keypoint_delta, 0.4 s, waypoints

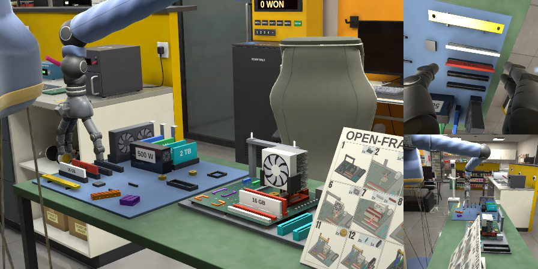R -391 491 1864, 0 100 0, -77 0 64, 142, tips 0 -83 177, 15 81 178, -15 81 178. Base. Camera 577, -1 24 97, 100 4 0

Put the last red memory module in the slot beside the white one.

R500534500502501499495499504t500500499i500500501m500500500 B500500500
